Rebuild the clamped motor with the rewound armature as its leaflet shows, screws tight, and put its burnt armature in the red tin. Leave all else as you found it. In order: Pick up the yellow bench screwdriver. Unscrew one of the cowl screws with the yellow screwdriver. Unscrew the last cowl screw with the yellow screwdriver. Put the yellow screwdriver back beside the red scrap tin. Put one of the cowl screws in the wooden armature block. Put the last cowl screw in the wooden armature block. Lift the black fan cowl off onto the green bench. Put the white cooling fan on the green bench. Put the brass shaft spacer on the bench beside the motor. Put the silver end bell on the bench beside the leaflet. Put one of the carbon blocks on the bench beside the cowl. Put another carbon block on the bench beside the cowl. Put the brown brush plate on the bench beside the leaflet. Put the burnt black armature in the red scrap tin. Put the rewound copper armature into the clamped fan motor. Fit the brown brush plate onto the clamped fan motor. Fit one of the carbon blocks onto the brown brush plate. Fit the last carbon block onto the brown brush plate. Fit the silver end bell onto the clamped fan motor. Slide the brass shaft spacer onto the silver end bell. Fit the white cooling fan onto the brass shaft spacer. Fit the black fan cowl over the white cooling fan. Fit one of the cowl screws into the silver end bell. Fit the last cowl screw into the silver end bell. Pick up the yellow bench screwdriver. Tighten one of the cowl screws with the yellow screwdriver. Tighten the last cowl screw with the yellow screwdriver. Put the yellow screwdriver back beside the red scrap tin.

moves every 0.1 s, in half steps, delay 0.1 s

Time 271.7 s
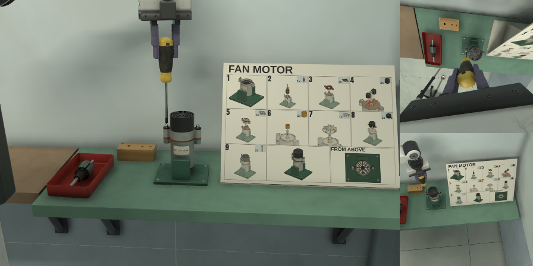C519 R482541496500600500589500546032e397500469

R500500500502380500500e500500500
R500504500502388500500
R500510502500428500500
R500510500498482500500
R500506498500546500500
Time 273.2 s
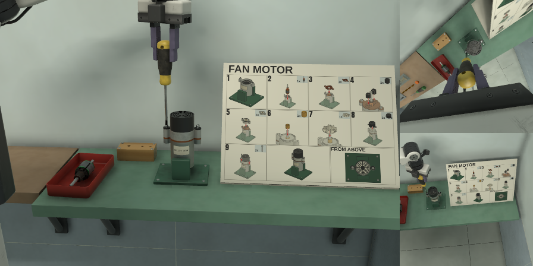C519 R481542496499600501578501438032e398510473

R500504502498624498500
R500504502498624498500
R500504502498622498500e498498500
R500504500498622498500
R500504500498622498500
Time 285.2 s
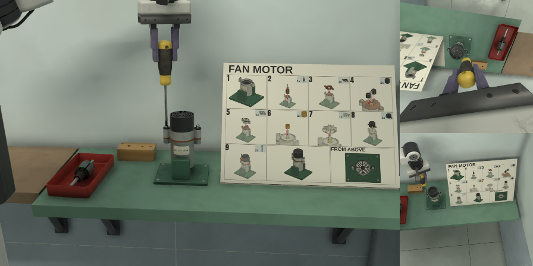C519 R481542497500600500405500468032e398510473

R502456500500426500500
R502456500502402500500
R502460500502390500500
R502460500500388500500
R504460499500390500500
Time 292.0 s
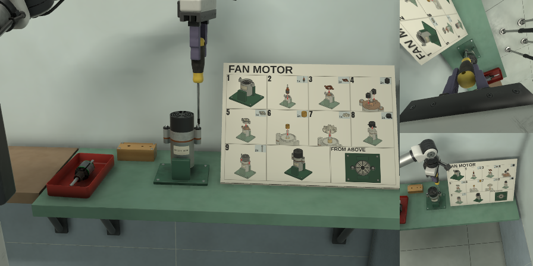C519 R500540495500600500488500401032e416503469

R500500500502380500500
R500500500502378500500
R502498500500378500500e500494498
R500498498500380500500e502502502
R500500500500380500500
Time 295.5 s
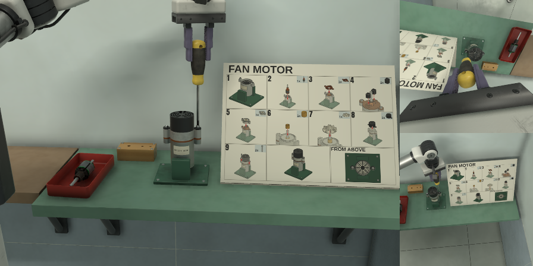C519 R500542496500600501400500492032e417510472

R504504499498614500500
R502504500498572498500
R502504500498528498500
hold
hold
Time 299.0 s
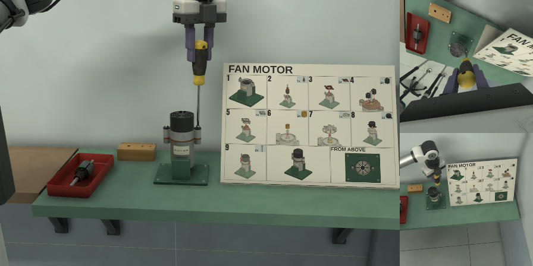C519 R500542495499600500595500530032e416503470

R500504500498622498500
R500504500498622498500
R500504500500622498500
R500504500500624498500
R500504500498624498500
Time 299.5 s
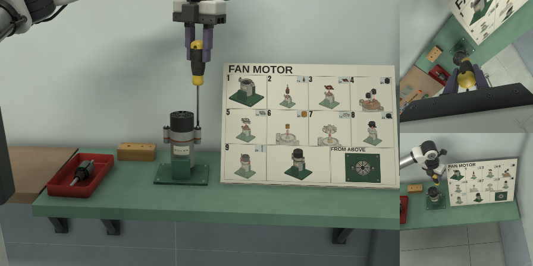C519 R500542495499600500568501427032e416508471

R500504502498622498500
R502504502498622498500
R502504502498622498500
R502504500500624498500
R502504500498624498500e496500501
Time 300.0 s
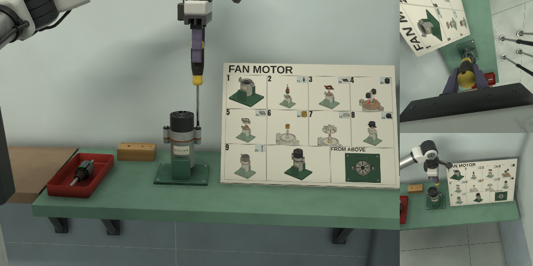C519 R500542495499600501464500407032e417511472

R502504502498622498500e496492499
R502504502498622498500
R504504499498622498500
R504504499498622500500
R504504499498622498500e500494498
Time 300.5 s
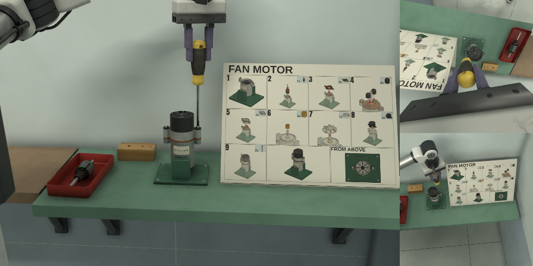C519 R500542496499600500400499492032e418511472

R502504500498614498500
R502504500498572498500
R502504500498528500500
hold
hold
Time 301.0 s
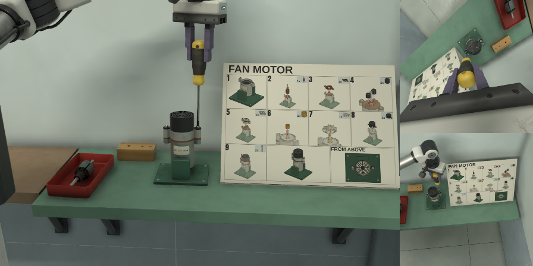C519 R500542496499600500411499545032e418510472

R500492500500450498500
R500484500500400498500
R500484498500382498500
R498494498500380500500
R498502500500380500500
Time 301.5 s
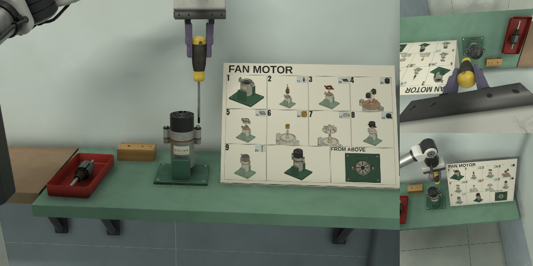C519 R500540495500600500406500467032e417507471

R500506500500380500500
R500504498500380500500
R500500498502378500500
R498500498500378500500
R498500500500380500500
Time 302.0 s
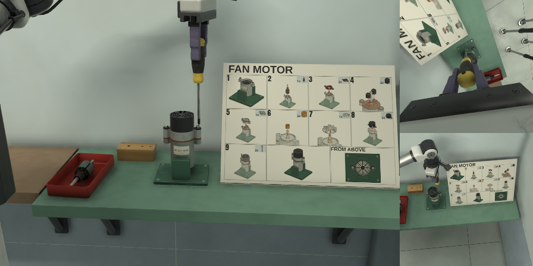C519 R500541495500600500489500401032e415502469

R500498500500380500500e498472488
R502498498500380500500e501484492
R502498498502380500500e502496498
R500500500500380500500
R500500500500380500500e502502502
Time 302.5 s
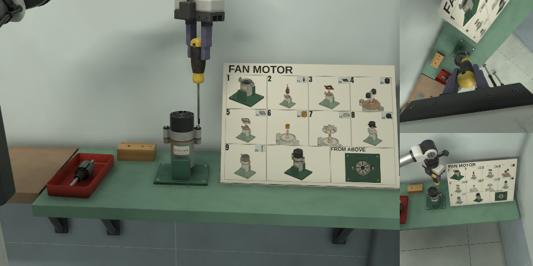C519 R500541495500600500584500446032e415499468

R502498500500378500500
R502500500500378500500e504494497
R502500500500380502500e502504502
R500500500500380502500
R500500502500380500500e502500500
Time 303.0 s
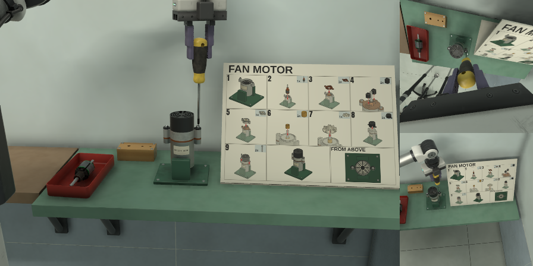C519 R501541495500600500585500553032e416499468

R500500502502380500500e500506502
R500504502500388500500
R500508500500428500500
R500510500500482500500
R500508500500546500500
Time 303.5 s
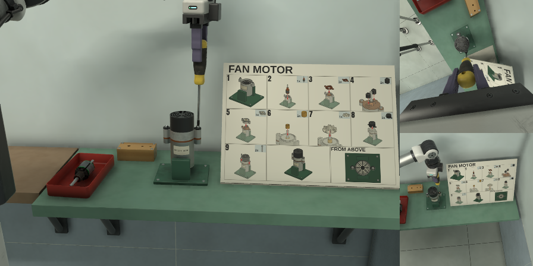C519 R501542495500600500527500596032e416499468

R502504498498594500500
R500504498498616500500
R500504498498622498500
R500504500498624498500
R500504500498624498500
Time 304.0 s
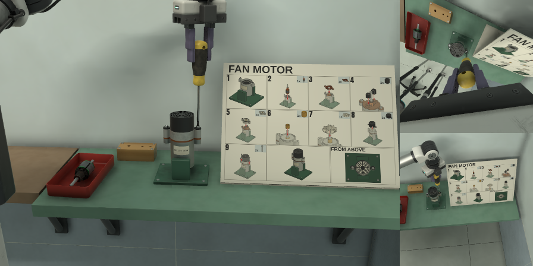C519 R500542495499600500595501530032e416503470

R500504500500622498500
R500504500500622498500
R500504500498622498500
R500504500498622498500
R500504500498624498500
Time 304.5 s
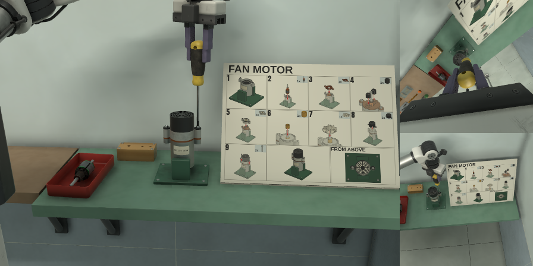C519 R500542495499600500569501427032e416508471

R500504500498624498500
R502504502498622498500
R502504502498622498500
R502504500498624498500
R502504500500624498500e498506502
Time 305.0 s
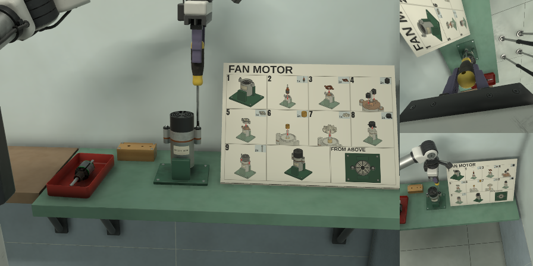C519 R500542495499600500464500407032e417511472

R502504500498622498500e496492499
R502504502498622498500
R504504499498622498500
R504504499498622498500
R504504499498622498500e498498498
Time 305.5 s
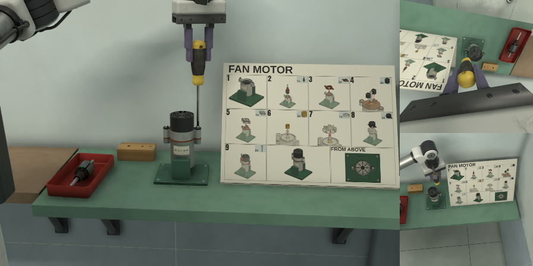C519 R500542496500600500402500481032e417511472

R504504499498614498500
R502504500498572498500e498496498
R502504500498528500500
hold
hold
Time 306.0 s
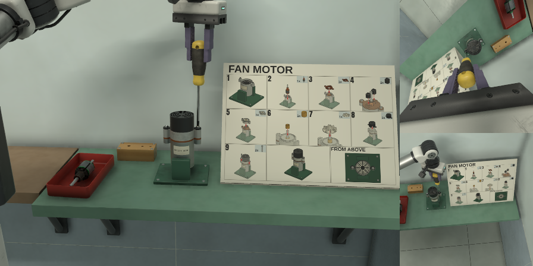C519 R500542496499600500411499546032e417510472

R500492500500450498500
R500484500500400498500
R500484498500380498500
R500494498500380500500
R498502500500380500500
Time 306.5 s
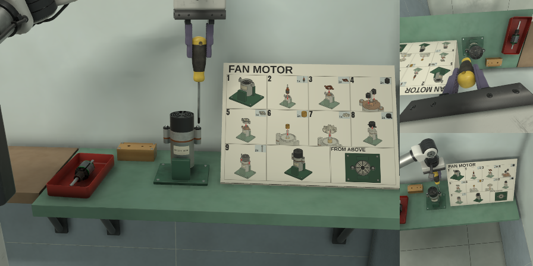C519 R500540495500600500402500478032e417507471

R498506500500380500500
R498504498500380500500
R500500498500378500500
R500498500502378500500
R500500498500380500500
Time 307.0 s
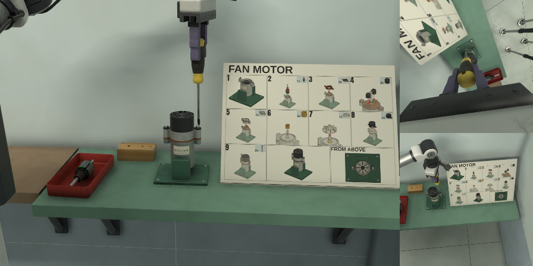C519 R500541495500600500489500401032e415502469

R498500498500380500500
R500498500500380500500e502494498
R502500500500380500500
R502500498500380500500e504492497
R502498498500378502500e502502500
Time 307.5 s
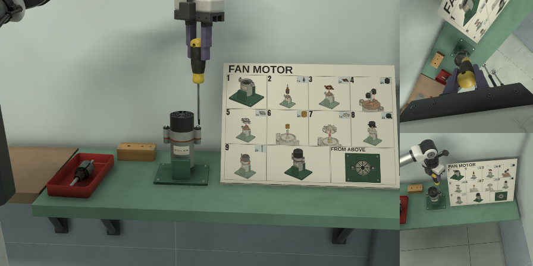C519 R500541495500600500584500446032e415499468

R502498500500378502500
R502500502500380500500e502500500
R500500500502380500500e501506504
R500500500502380500500
R500500502500380500500e502502502
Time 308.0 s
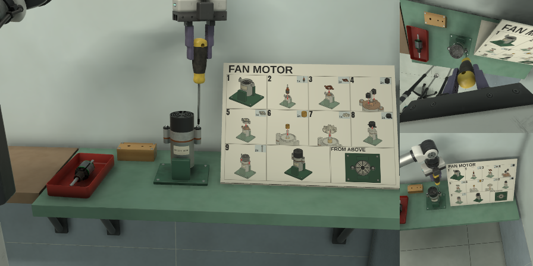C519 R501541495500600500590500543032e416499468

R500500502500380500500
R500506502500388500500e502496498
R500508500500428500500
R500510500500482500500
R500506500500546500500
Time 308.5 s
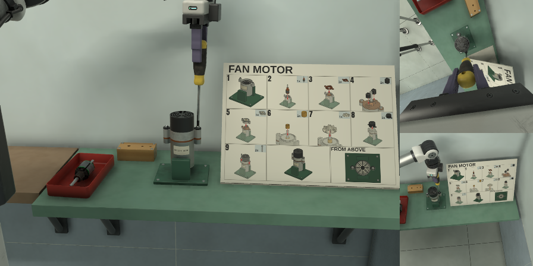C519 R501542495500600500527500596032e416499467

R500506498500594500500
R500504498498616500500
R500504500498622500500
R500504500498624498500
R500504500498622498500
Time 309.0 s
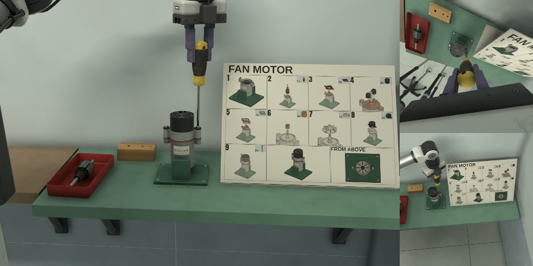C519 R501542495499600500592501540032e416502469

R500504500500622498500
R500504500500622498500e497512507
R500504500500624498500
R500504500498624498500
R500504502498622498500
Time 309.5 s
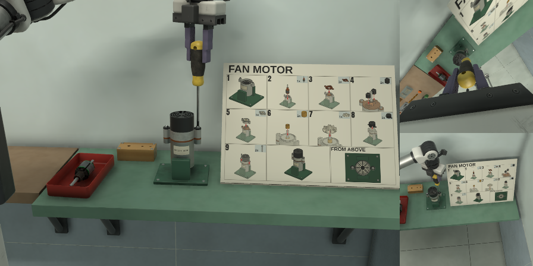C519 R500542495499600500568501427032e416507471

R500504502498622498500
R500504500500624498500
R502504500500624498500
R502504502498622498500
R502504502498622498500
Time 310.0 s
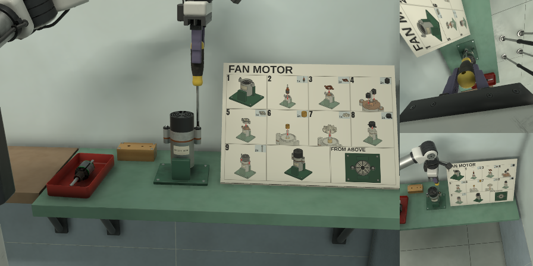C519 R500542495500600500464500407032e417511472

R502504502498624498500e498496498
R504504499498624498500
R504504499500622498500
R504504499498622500500
R504504499498622498500e500498500
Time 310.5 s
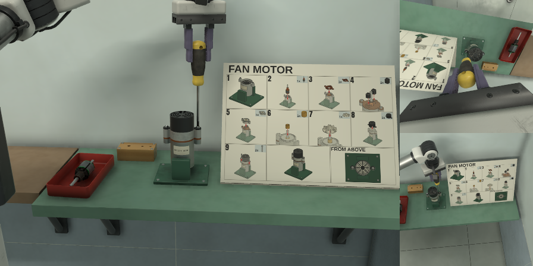C519 R500542496499600500400499492032e417511472

R502504500498614498500
R502504500498572498500e496494499
R502504500498528500500
hold
hold
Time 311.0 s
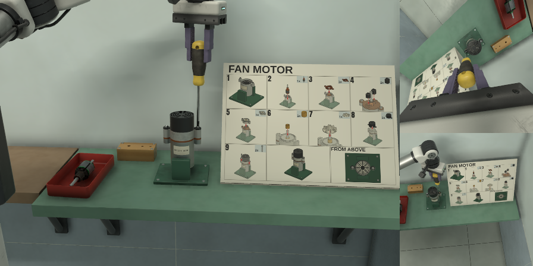C519 R500542496499600500411499546032e417509472

R500492500500450498500
R500484500500400498500
R500484498500380498500
R500494498500380500500
R498502500500380500500
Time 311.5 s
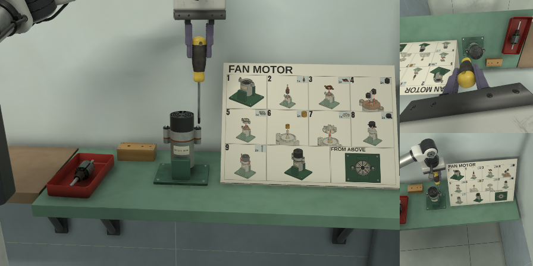C519 R500540495500600500403500478032e417507471

R498506500500380500500
R498504498500380500500
R500500498500380500500
R500498500502380500500
R500498498500378500500
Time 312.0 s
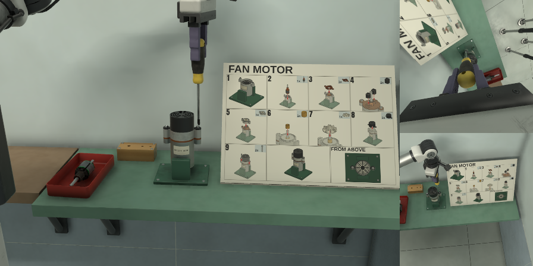C519 R500541495500600500488500401032e415501469

R500500498500378500500
R500500500500380500500e502494498
R502500500500380500500e502502502
R502500500500380500500e502500500
R502500498500380502500e502504500
